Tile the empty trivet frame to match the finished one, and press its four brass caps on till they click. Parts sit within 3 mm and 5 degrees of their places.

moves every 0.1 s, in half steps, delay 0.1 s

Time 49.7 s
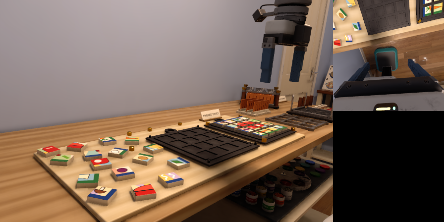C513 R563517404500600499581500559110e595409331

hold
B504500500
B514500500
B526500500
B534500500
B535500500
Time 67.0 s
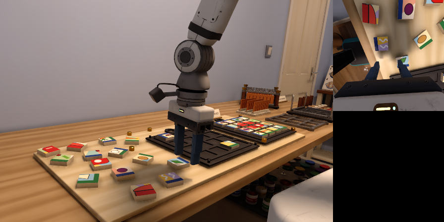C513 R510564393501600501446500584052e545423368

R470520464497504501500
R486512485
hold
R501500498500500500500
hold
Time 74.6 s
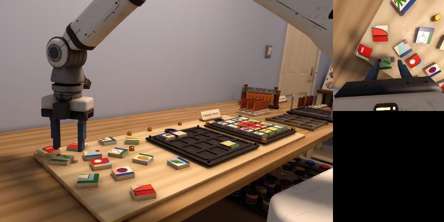C513 R438567405501600501600499493052e509456373

hold
R498498499500500500500
hold
hold
hold
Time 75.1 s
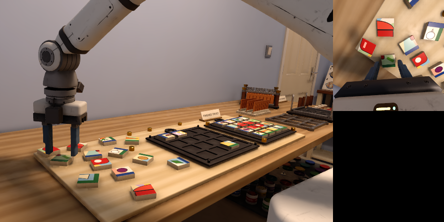C513 R436569403500600500600500495052e507458372

R501510503
R501520504
R501522504
R499516502500500500480
hold
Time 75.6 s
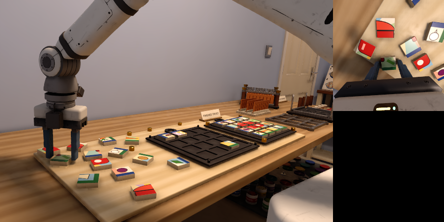C513 R436572404500600500600500495052e506460373

hold
hold
hold
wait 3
R500484500
R506468502498496499500
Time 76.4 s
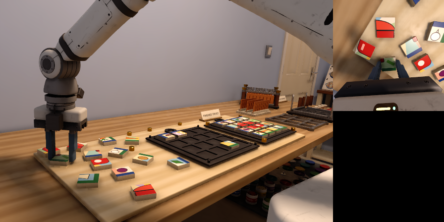C513 R436573404500600500600500495041e506461373

R524456515500484500500
R551460530500468500500
R581468553500446500500
R607482569501430498500
R621492578501422498500
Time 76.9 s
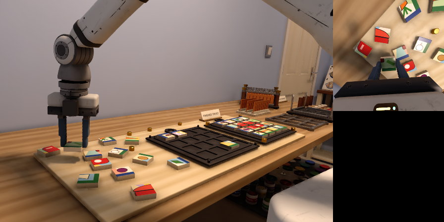C513 R444564409500600500599500516041e513452375

R623498579501420498500
R621500578501420498500
R620500580501418498500
R621500578503418499500
R621498578503418499500
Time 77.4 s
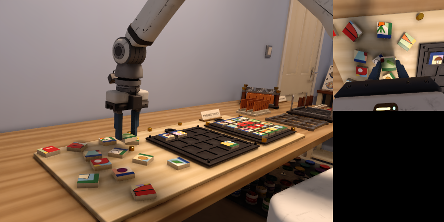C513 R475563428500600499566501575041e529442385

R621500578503420499500
R620498580501420498500
R621500578501418498500
R621498578501418498500
R621500578503418499500
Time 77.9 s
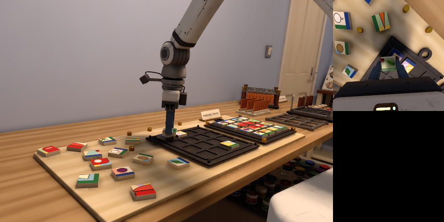C513 R505563448500600499503501600041e544438395

R619500577503420499500
R609504572501426498500
R595508562501436498500
R567510544501454498500
R543510528503472499500
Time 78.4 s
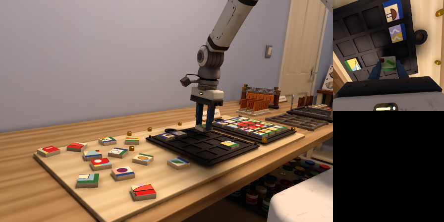C513 R533564466500600499442500581041e559439405

R519512511503486499500
R505518504
R500520500
R500516500
R501510498
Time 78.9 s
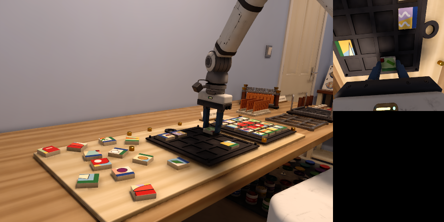C513 R539568469500600501431500573041e561442408

R500506500500500500510
R498504499500500500504
hold
hold
hold
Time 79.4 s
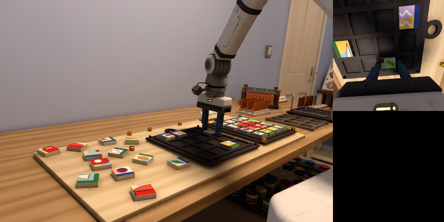C513 R539570469500600500431500573045e560442409

hold
R500486500
R496474499
R475470491
R449476482498502499507
R411482471498504499500
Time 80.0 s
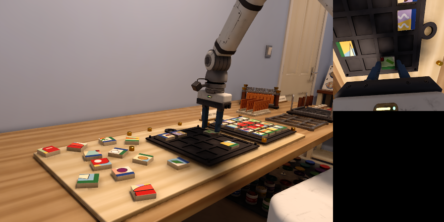C513 R537566469500600501431500573045e560441407

R387490461500506500500
R372496455499506502500
R372498455499506502500
R371498457
R372500455500504500500
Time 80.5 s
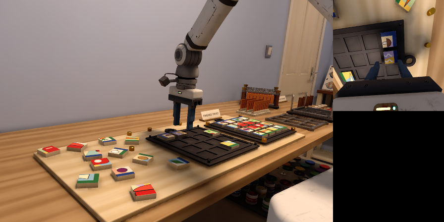C513 R510564460500600500435500576052e547442401

R372500455500506500500
R371500457499506502500
R371500457499506502500
R373502456499506502500
R385512460
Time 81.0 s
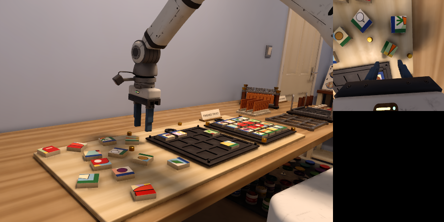C513 R478564449501600500438500579052e530449396

R400520465499504502500
R428524477
R455522484
R481512493
R494504498
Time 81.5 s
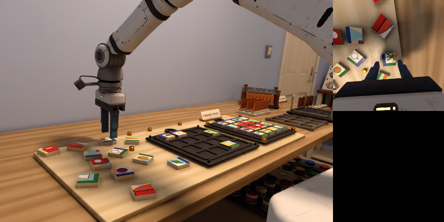C513 R456568442500600500441501580052e518460393

hold
R500500500500502500500
R500500500
hold
hold
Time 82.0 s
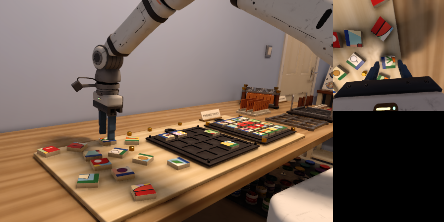C513 R455569442500600500441500581052e517461393

R504510501
R504520501
R502522501
R500514500500500500480
R500506500
hold
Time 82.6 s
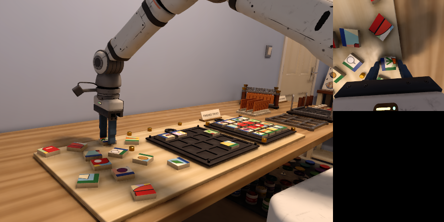C513 R455572442500600500441500581051e517463394

hold
hold
hold
R500484500
R505470498500504500500
R526458492502516501500
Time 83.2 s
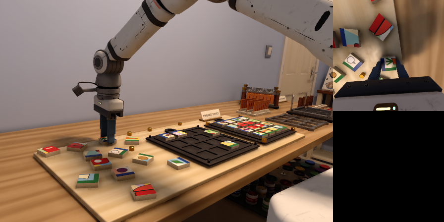C513 R455571442500600500441500581041e517463393

R556458485500530500500
R591466476500550500500
R617480469498566499500
R631492463500574500500
R634498462498574499500
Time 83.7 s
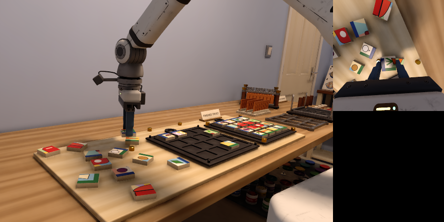C513 R474563437500600500476500597041e527447390

R634500462498574499500
R633500464498576499500
R633500464500576500500
R631500463500574500500
R619504467498566499500
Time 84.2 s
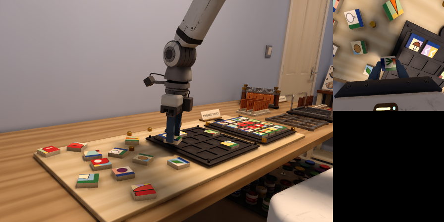C513 R508563427499600500540500591041e544431385

R605508473498558499500
R574510481499542497500
R547506487501526498500
R522504493501512498500
hold
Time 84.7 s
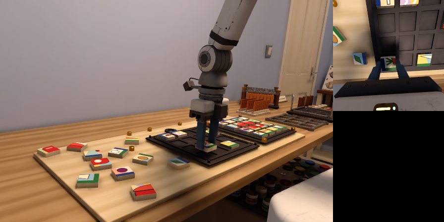C513 R528565421500600500572500569041e554425383

hold
hold
hold
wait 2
R499506502
R499514502
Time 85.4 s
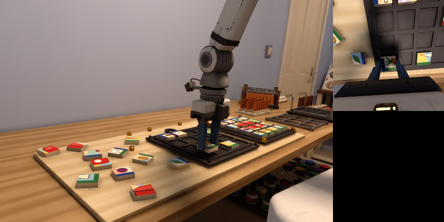C513 R528565421500600500573500569041e555425383

R499520502
R500518500
R500510500
R501506498500500500510
R500502500500500500504
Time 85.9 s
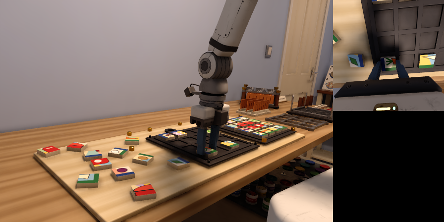C513 R528569421500600500573500569041e553427386

hold
hold
hold
hold
hold
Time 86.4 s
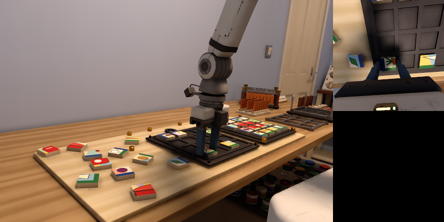C513 R528569421500600500573500569045e553428386

hold
R501488498
R497476497499498502500
R477470486499484502500
R453476471500466500507
R420484451501442498500
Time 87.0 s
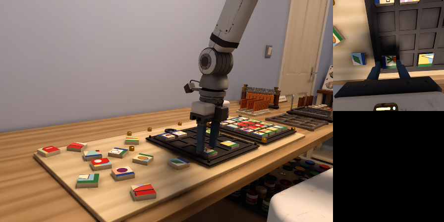C513 R526566421499600500570500571045e554426383

R398492435500426500500
R388496427500416500500
R386498427500416500500
R383500428500416500500
R385502428500416500500
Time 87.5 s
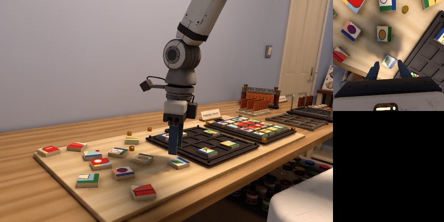C513 R502563406500600500516500599052e542426374

R396512434500422500500
R410522443499434502500
R436528459497452501500
R460524475499470502500
R481512489499486502500
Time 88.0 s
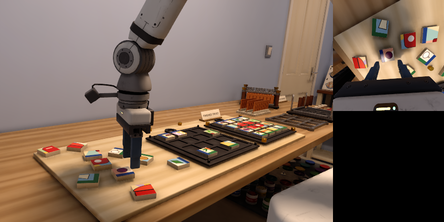C513 R478567391501600500456500590052e528433367

hold
hold
hold
hold
R498510499
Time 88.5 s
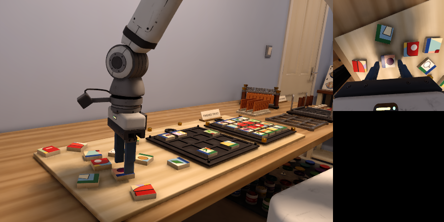C513 R476569390500600500451500587052e526434366

R497520497
R497522497
R498514499500500500480
R500506500
hold
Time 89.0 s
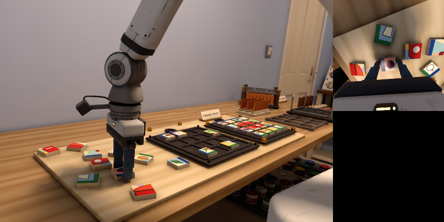C513 R475572389500600500451500587051e524437367

hold
hold
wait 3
R500484500
R503468503500504500500
R519458519500518500500
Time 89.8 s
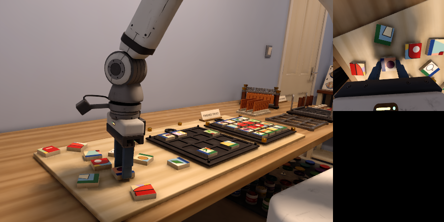C513 R475571389500600500451500587041e524436367

R539458539500534500500
R566468565500556500500
R586480583500574500500
R594492594500584500500
R596498597501584498500
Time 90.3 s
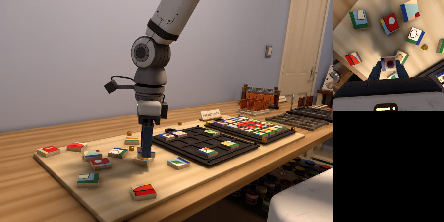C513 R489563403499600500492500600041e535430371

R596502595501584498500
R595502592500582500500
R587504585500576500500
R576508575500566500500
R553510554501548498500
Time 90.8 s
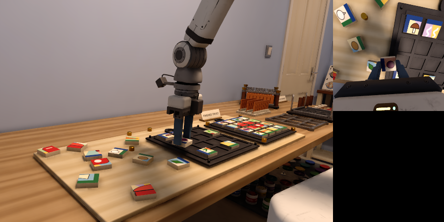C513 R512564425499600500558501581041e547428383

R535510533501530498500
R516514516501514498500
R504518506
R500518500
R501516498
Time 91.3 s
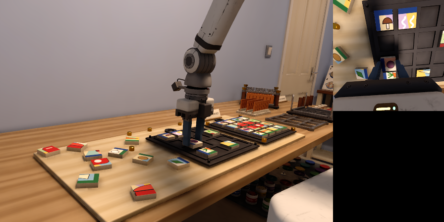C513 R519567431500600500573500569041e550431389

R500512500
R500508500500500500510
R500502500500500500504
hold
hold
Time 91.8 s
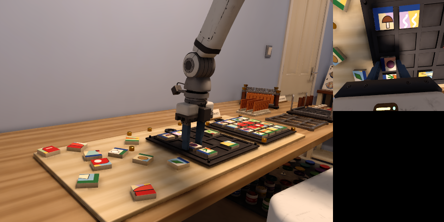C513 R519570431500600500573500569050e548432391

hold
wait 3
R500488500
R494476498
R475470487499504502500
R447474471499508502507
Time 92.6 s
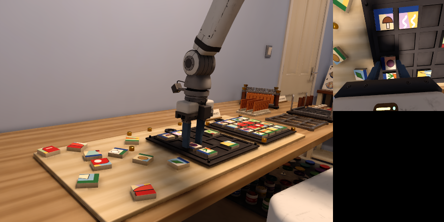C513 R518567431500600500573500569045e549431389

R411482450500510500500
R386490437500514500500
R372496428500516500500
R370500430499516502500
R371500428499516502500
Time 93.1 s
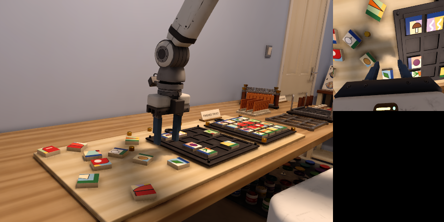C513 R496563420500600500579500561052e540431381

R372502430499516502500
R382512436500514500500
R398522446497512501500
R429526461497510501500
R455522476499506502500
